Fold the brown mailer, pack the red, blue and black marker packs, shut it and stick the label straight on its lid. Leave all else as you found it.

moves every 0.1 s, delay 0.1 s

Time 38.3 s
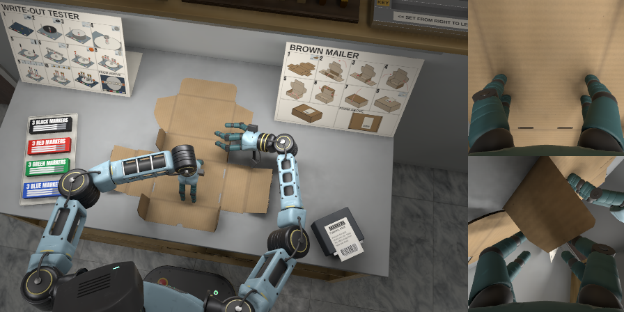C570 R489816384411531533455441433051t519466631i519533631m481533631r481466631e536790290 L462831349499600501517500599112t519566631i519433631m481433631r481567631e389776327

Li500501501m500502501r500499500
hold
Li500502501
R500500500
Lr500499501
Lr500498501
Lt499499500m500503501
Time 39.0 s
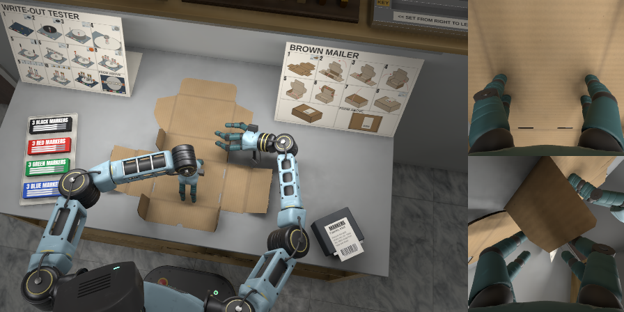C570 R489816384411531533455441433051t519466631i519533631m481533631r481466631e536790290 L462831349499600500517500599112t519566631i519433631m481433631r481567631e389776327

Li500502501
Lr500498501
Li500503501
R499499495 Lt500499501m500503502
R498499489
R497497485504500499500
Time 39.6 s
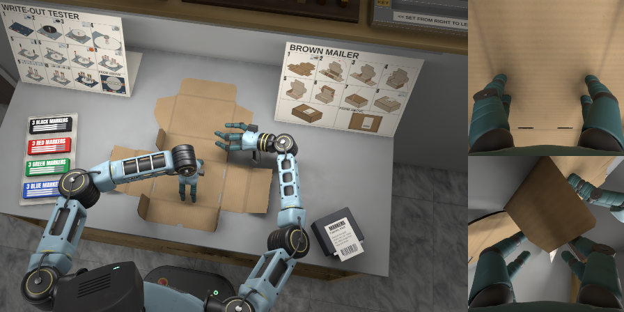C570 R489816383411531533455441433051t519466631i519533631m481533631r481466631e537791289 L462831349499600500517500599112t518566631i519433631m481433631r481567631e389776327

R496493484509501497500
R496490482514501495500 Li500503501
R496487480518501495500 Lm500504501r500497501
R496486476520501496500
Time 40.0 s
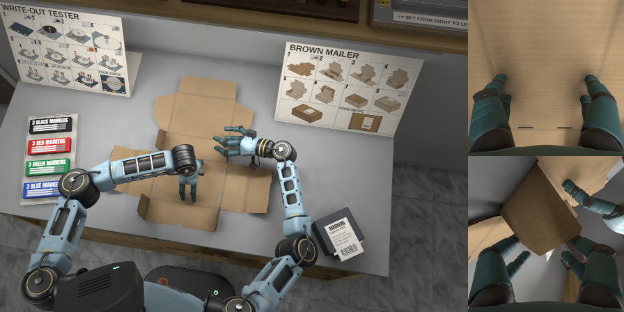C570 R488813379413531538452452427054t518464631i519533631m481533631r481466631e543793282 L462831349500600500517500599112t519566631i519433631m481433631r481566631e389776327

R495485473521501498500
R495486470521500500500t500504499
R494487468519499501500t500505499 Li500504501r500498501
R495489466515496502500t500507499 Lm500505502
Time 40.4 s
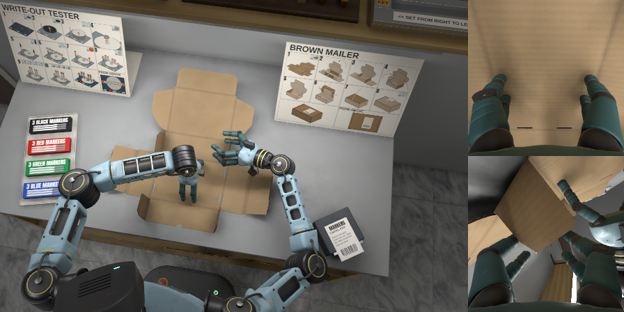C570 R487809371413523544450470419055t518462631i519533631m481533631r481466631e549797271 L462831349500600501518499598112t518566631i519433630m481433631r481566631e389776327

R496491464512493502500
R497495463510488501500t501507500 Li500505502m500506502
R498499463509485500500t501507500 Lt500499500
R498503463508482499500t501507500
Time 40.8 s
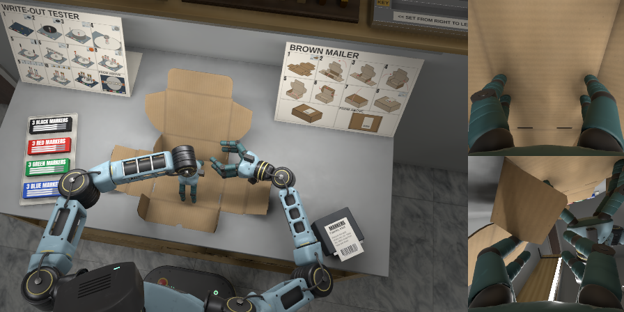C570 R486806360409517538459481411052t518465631i519533631m481533631r481466631e552798264 L462831349500600501518499598112t518566631i519433630m481433631r481566631e389776327

R499506465506481498500
R499508470505483498500 Lm500506502r500498501
R499508477504487499500 Li500505503
R501501491t501502500 Lm500506503
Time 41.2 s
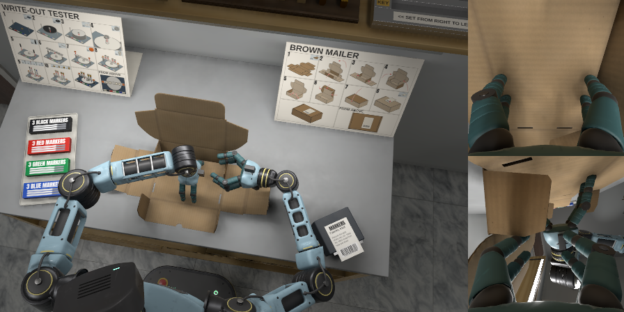C570 R486808350404517523475488404048t519469631i519533631m481534631r481466631e553798262 L462831349500600501518499598112t518566631i519433631m481433630r481566631e389776327

R503491505501494500500
R503481501504495498500t501500500 Lm500507503
R499475480510493494500 Li500506502
R493477452518490490500t500499500
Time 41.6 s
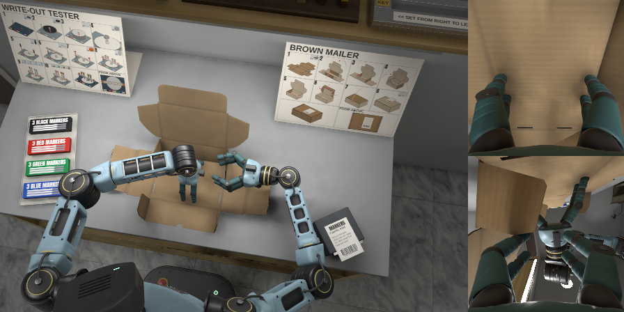C570 R487804349403518518481493402048t520469631i519533631m481533631r481466631e553797263 L462831349500600500518500598112t518566631i519433631m481433631r481566631e389776327

R486483429525486488500t499498500
R480491417529483488500 Lt501500500
R477497413531481488500t499498500 Lm500507502
R476507419531479490500
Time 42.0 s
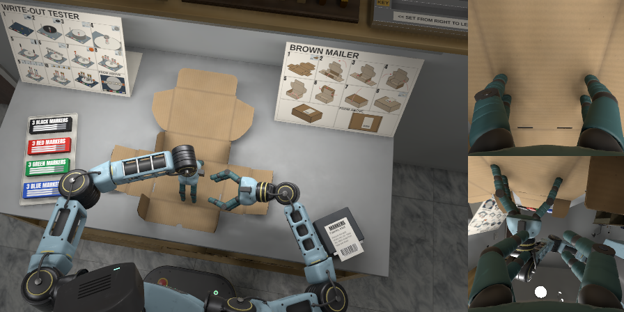C570 R482800326404527510496523403050t519467631i519533631m481534631r481466631e561790249 L462831349500600500518500598112t519566631i519434631m481434631r481566631e389776327

R478518429531479493500t500499500 Li500506501m500507502
R483532449528481497500
R490544471524485500500
R495541487517490501500 Lt500499501
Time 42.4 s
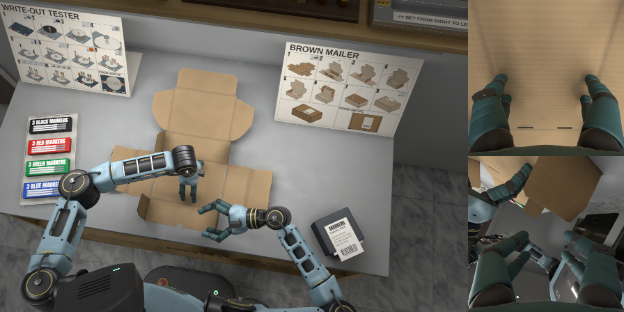C570 R476808307405531501516551416051t519466631i519533631m481534631r481466631e563787239 L462831349500600500518500598112t519566631i519434631m481434631r481566631e389776327

R498529496
hold
R499505499 Li500505502
Lt499499500
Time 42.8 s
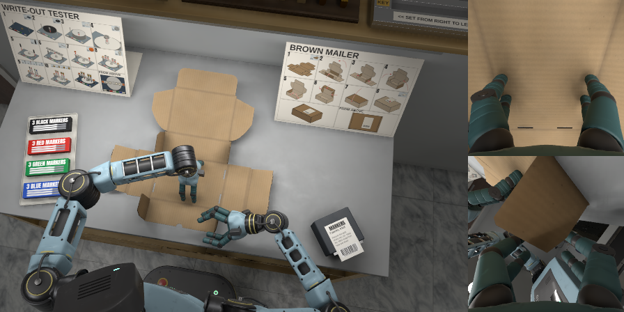C570 R476815306405530499520558421051t519466631i519533631m481534631r481466631e561790239 L462831349500600501518499598112t519566631i519434631m481434631r481566631e389776327

hold
Li500505503
hold
Lm500508503r500497500
R499500501
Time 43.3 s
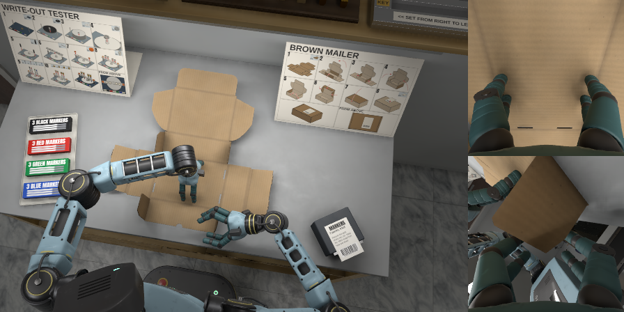C570 R476815306405531499520558421051t519466631i519533631m481534631r481466631e561790238 L462831349500600500518500598112t518566631i519434631m481434631r481566631e389776327

R499500502
Lt500499501
Lr500498501
hold
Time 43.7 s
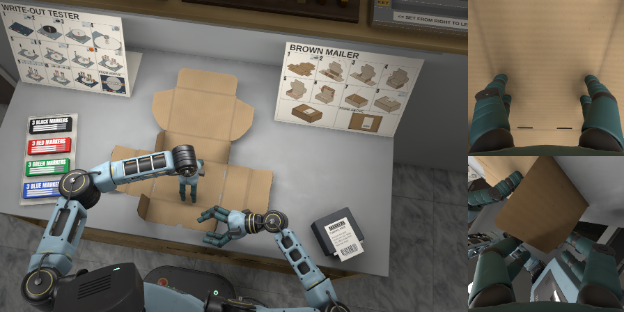C570 R476815307405531499520558421051t519466631i519533631m481534631r481466631e561791239 L462831349499600500517500598112t518566631i519434632m481434631r481566630e390776327

Lt501499500m500508503
Li500505501r500498502
R500500501
R501501508 Lt500498500
R502501515499500500500 Lr500497501
R502497519494499500500
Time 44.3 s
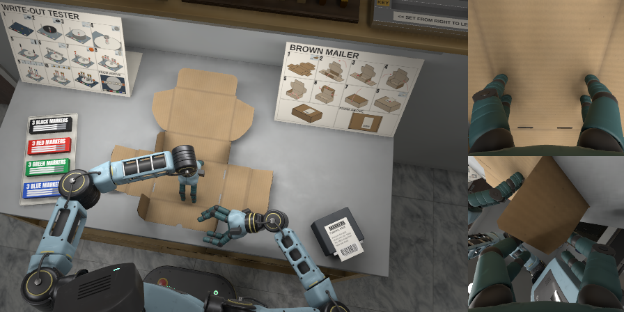C570 R476815308405531499520558421051t519466631i519533631m481534631r481466631e561792240 L462831349500600500518500598112t519566631i519434631m481434631r481566631e389776327

R501493519488499499500
R501489520484498500500 Lt500499501
R502488522481499501500i500498501
R503486525480499503500i500497501
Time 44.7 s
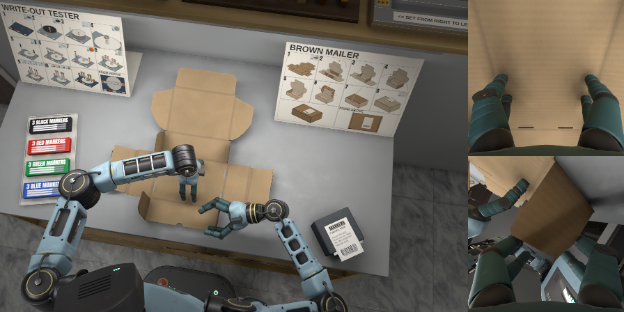C570 R477812314405530493521546414055t519466631i519538631m481534631r481466631e558795247 L462831349500600500517500599112t519566631i519435631m481435632r481567631e390776327

R504486528480499505500i500495500 L498506500r500496502
R505486530482500506500i500492500 Lm500506502
R506488532484502506500i500491500 Li500502501m500505502r500495502
R507490533487505506500i500490499
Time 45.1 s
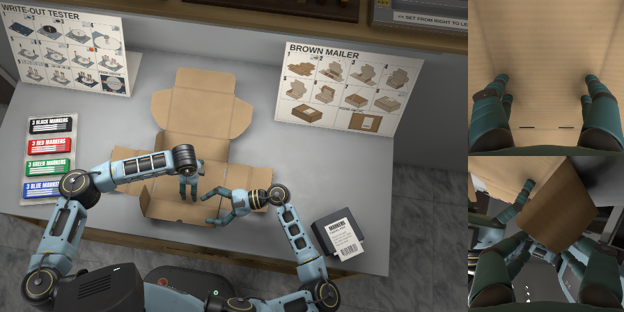C570 R479808322403522487519528406057t519466631i519539632m481534631r481466631e555798256 L463831349500600500517500599112t519567631i519436631m481436632r481567631e390776327

R508493535490509505500i500489499 Lm500504502
R509497536492513503500 Li500501501
R510501536492517501500i500490499 Lt499497501
R511505534493519500500 Lm500504501
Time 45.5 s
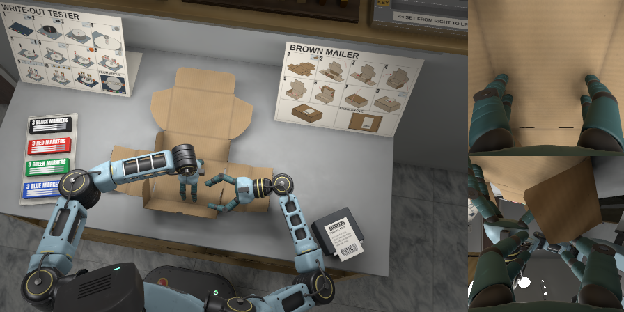C570 R481806333402517496507518402051t519466631i519534631m481533631r481466631e553799261 L463831349500600500516500599112t519566631i519435632m481435632r481567631e390776327

R511508532493519500500 Li500501501m500503501r500495502
R510511530493518500500
R509511526493515501500i500496500 L497502499t500498501i500501500m500503501
R506509518495510501500i500498500 L494484501r500495501
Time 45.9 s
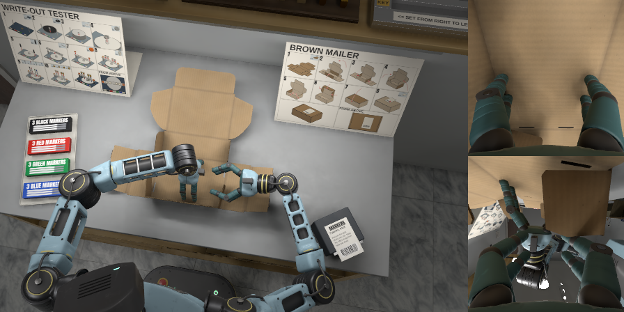C570 R485809343402517513488509401047t519466631i519530631m481533631r481466631e552799260 L463831349500600500516500599112t518566631i519435632m481435632r481566631e390776327

R503506510497506500500i500499500 L491463502i500500499m500502501
Ri500500501 L489443503t500500501m500501500
Ri500501500 L491434501t500502499i500498499m500498499r500502499
L494438495m500497499r500504499
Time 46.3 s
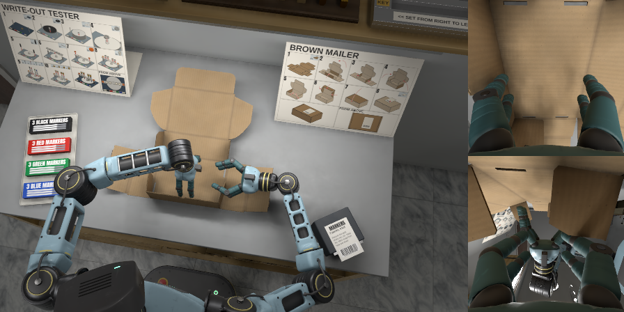C570 R486810346403517518483506402048t519466631i519531631m481534631r481466631e552799260 L460817350500600501516499599112t518565632i519435631m481437632r481562632e387770328

Ri500501500 L497449487500500500500m500497499e499471503
Ri500502500 L499467473e496477502
L500486461
Ri500502500 L502509457
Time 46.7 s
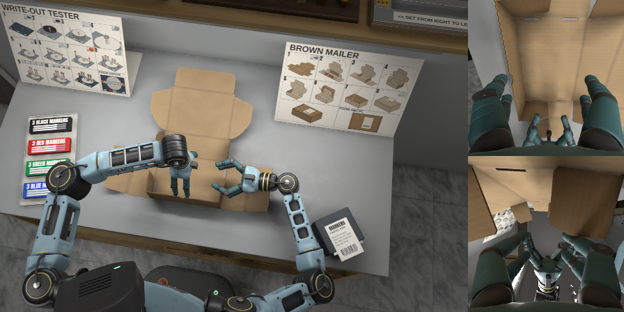C570 R486810346403517518483506402049t519466631i519532631m481534631r481466631e552800260 L460805344500600501516499599112t518566631i519434631m481434631r481566631e386763329

Ri500502500 L503529462
Ri500502500 L503547475
Ri500502500 L503556487
Ri500502500 L501557494
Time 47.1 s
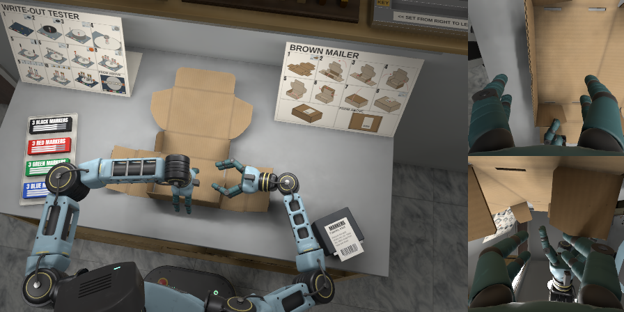C570 R486810346403518518483506402051t519466631i519533631m481534631r481466631e553800260 L461816335499600501516499599112t518566631i519434631m481434631r481566631e385768328

Ri500502500 L500551497
L499541499
L499529499
Ri500502500 L499518499
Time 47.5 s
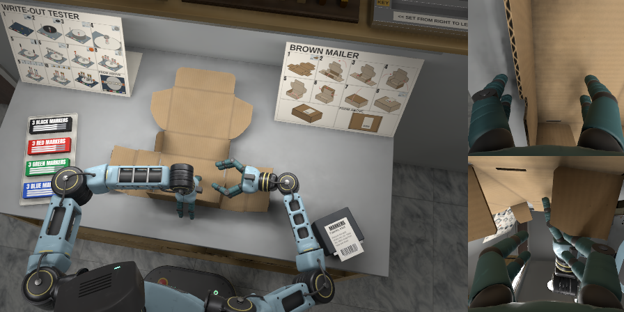C570 R486810346403518518483506402051t519466631i519534631m481534631r481466631e553800260 L461830334499600500516500599112t518566631i519434631m481434631r481566631e385774327

hold
hold
Ri500502501 L499504500
hold
Lt500499501
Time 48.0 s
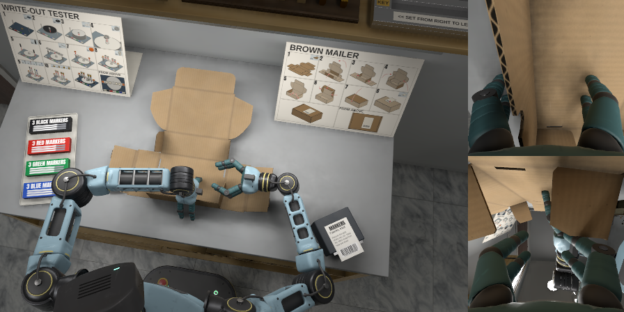C570 R486810346403518518483506402052t519466631i519534631m481534631r481466631e552800261 L461831334500600502516498599112t518567631i519434631m481434631r481567631e385775327

hold
hold
R502483505496502500500 Lt500498501i500500501
R505467514490504500500i500501500
R507460536482510500500 Lr500498501
